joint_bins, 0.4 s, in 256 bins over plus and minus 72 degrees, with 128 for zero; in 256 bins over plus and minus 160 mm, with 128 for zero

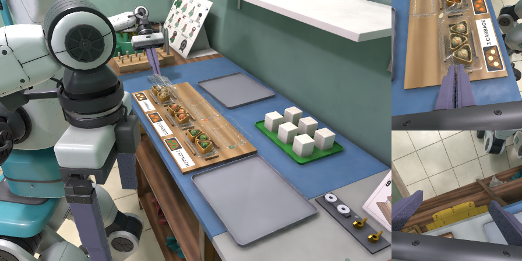R joints -5 120 31 106 -54 103 -150, 342 -375 262, 0 0 -100, 0 100 0, 128. L joints 108 124 -96 91 -59 100 -88, 216 545 75, 31 -56 -77, -87 -49 0, 4. Torso joints 257. Base. Camera 485 -688 616, -8 83 -55, 100 8 -1

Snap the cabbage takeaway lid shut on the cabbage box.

128 128 128 128 128 128 128 255 118 123 145 128 135 133 137 14 127 128 128 128
